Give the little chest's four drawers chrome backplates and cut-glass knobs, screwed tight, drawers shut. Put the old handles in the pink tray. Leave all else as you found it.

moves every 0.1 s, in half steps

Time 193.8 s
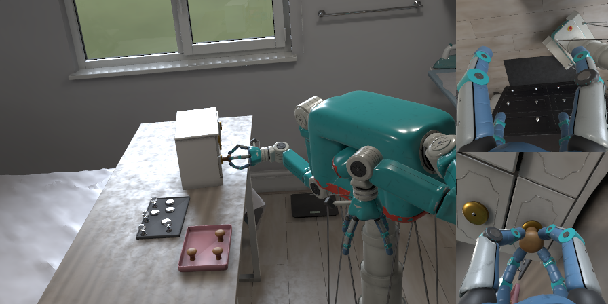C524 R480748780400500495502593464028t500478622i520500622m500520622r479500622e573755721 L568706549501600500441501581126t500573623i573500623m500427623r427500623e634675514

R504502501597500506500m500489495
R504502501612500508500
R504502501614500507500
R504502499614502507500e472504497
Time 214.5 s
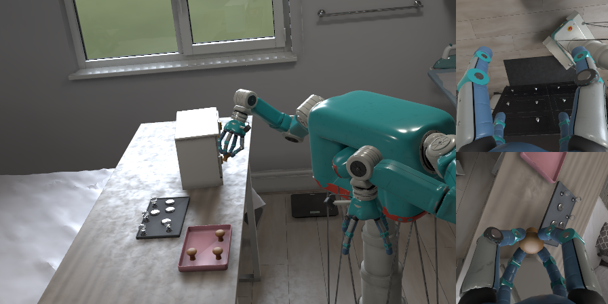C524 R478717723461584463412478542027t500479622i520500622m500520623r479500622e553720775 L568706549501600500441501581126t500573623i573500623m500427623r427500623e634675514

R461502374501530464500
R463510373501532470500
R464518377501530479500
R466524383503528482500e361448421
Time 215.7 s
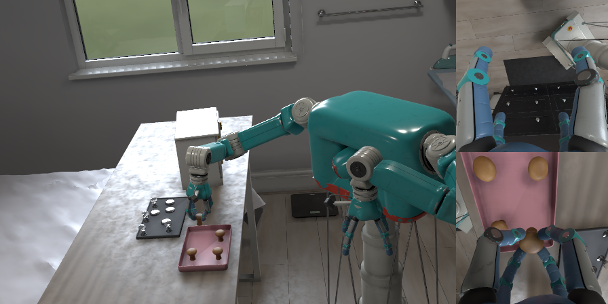C524 R452743655491600496438498578027t500479622i520500622m500520623r479500622e491707724 L568706549501600500441501581126t500573623i573500623m500427623r427500623e634675514

R471538501509494482500m501486494
R482522516504492486500m501486494r512499495
R495510516t500505498i493499497m501491496r508499497
R502502506499498498500i493499497m501491496r508499497
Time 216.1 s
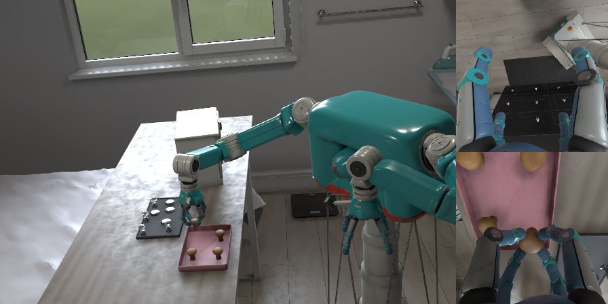C524 R448747658500600499435500576028t500479622i520500622m500520623r479500622e489707720 L568706549501600500441501581126t500573623i573500623m500427623r427500623e634674514

R504500499500500500500i493499497m501491496r508499497
Ri493499497m501491496r508499497
R506500498i493499497m501491496r508499497
R506504498i493499497m501491496r508499497
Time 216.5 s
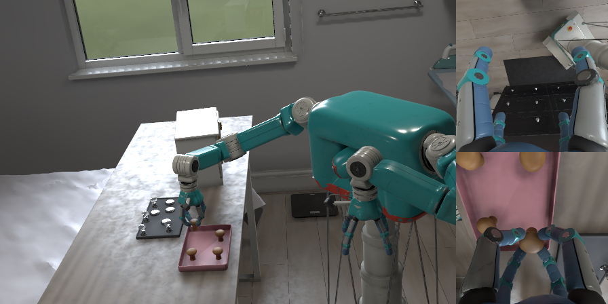C524 R448747658500600500435500576028t500479622i520500622m500520622r479500622e489707720 L568706549501600500441501581126t500573623i573500623m500427623r427500623e634675514

R506510498i493499497m501491496
R503520497i493499497m501491496
R500526494i493499497m501491496
R501530496i492499497m501491496
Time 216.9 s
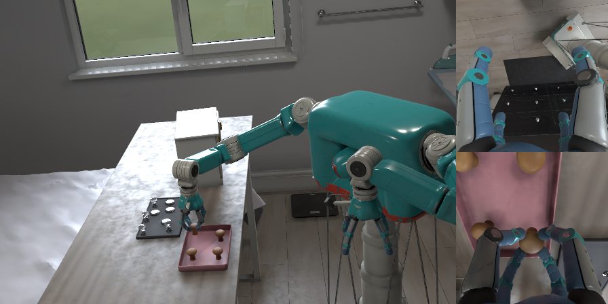C524 R447752657500600500435500576028t500479622i520500622m500520622r479500622e490708719 L568706549501600500441501581126t500573623i573500623m500427623r427500623e634675514

R504528499i493499497m502491496
R506522500i493499497m502491496r508499496
R506516500i493499497m502491496r508499496
Ri493499497m502491496r508499496
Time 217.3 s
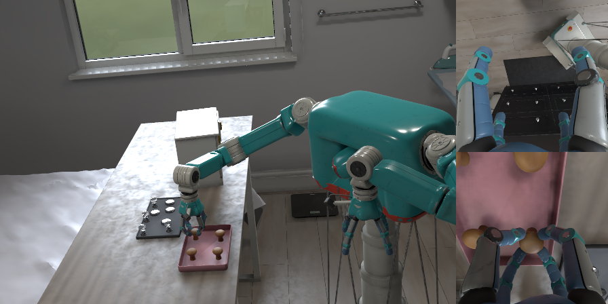C524 R447757657500600500435500576028t500479622i520500622m500520622r479500622e491710719 L568706549501600500441501581126t500573623i573500623m500427623r427500623e634675514

Ri492499497m502491496r508499497
Ri492499497m502491496r508499497
Ri492499497m502491496r508499497
Ri492499497m502491496r508499497
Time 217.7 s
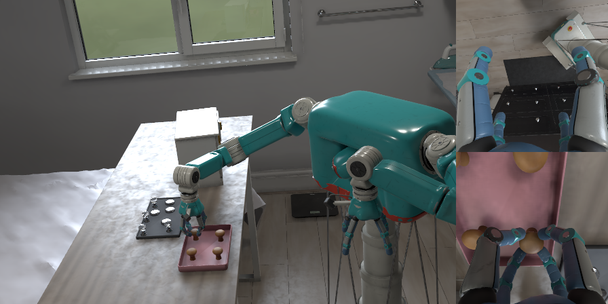C524 R447757657500600500435500576028t500479622i520500622m500520622r479500622e491710719 L568706549501600500441501581126t500573623i573500623m500427623r427500623e634675514

Ri492499497m502491497r508499497
Ri492499497m502491497r508499497
R504498499i492499497m502491497r508499497
Ri492499497m502491496r508499497
